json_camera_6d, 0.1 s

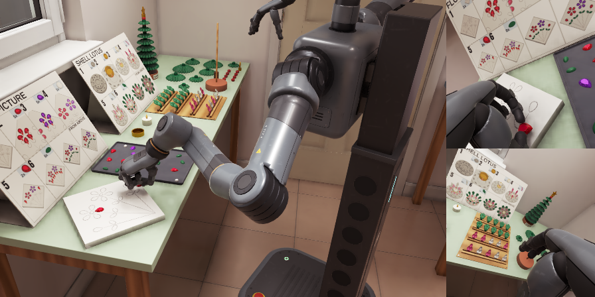R 159 -428 1453, -3 87 50, -83 -30 47, 96, tips 17 -13 122, 29 106 123, 6 107 125, -18 107 121. L -241 107 1111, -4 82 57, 98 -7 17, 5, tips 17 -30 108, 25 -58 109, 6 -45 65, -13 -42 57. Camera 1455, 3 -86 -50
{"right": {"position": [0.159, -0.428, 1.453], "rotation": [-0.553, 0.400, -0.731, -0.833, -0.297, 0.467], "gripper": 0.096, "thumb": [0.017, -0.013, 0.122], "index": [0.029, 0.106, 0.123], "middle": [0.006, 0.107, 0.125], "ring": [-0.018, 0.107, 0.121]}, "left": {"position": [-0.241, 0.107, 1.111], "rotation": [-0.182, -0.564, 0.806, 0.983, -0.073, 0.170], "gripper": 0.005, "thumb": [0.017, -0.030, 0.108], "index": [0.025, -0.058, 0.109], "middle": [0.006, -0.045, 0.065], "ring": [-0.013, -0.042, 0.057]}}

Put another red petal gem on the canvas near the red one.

{"right": {"position": [0.159, -0.427, 1.454], "rotation": [-0.553, 0.400, -0.731, -0.833, -0.297, 0.468], "gripper": 0.096, "thumb": [0.017, -0.013, 0.122], "index": [0.029, 0.106, 0.124], "middle": [0.006, 0.107, 0.125], "ring": [-0.018, 0.107, 0.121]}, "left": {"position": [-0.276, 0.126, 1.079], "rotation": [-0.165, -0.566, 0.808, 0.986, -0.060, 0.158], "gripper": 0.000, "thumb": [0.018, -0.034, 0.106], "index": [0.025, -0.055, 0.107], "middle": [0.006, -0.044, 0.066], "ring": [-0.013, -0.042, 0.057]}}
